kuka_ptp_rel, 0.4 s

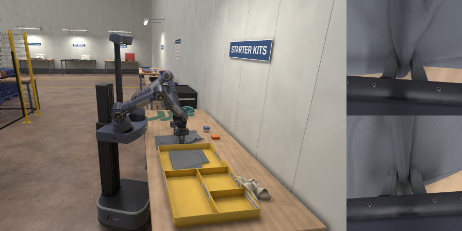R joints -19 69 7 80 -36 45 -65, 503 24 837, 0 1 -100, 91 43 1, 20. L joints -5 49 -9 111 -35 23 -33, 421 191 837, 0 -1 -100, -90 -43 0, 21. Torso joints 581. Base. Camera 786 -1609 1594, -21 93 -30, 97 22 2

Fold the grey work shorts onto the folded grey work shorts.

R: PTP_REL {A1 -0.13, A2 -0.33, A3 0.09, A4 0.09, A5 0.02, A6 0.11, A7 0.01}
R: GRIP(20.6)
L: PTP_REL {A1 -0.14, A2 -0.53, A3 0.07, A4 0.27, A5 0.03, A6 -0.13, A7 0.07}
L: GRIP(10.8)
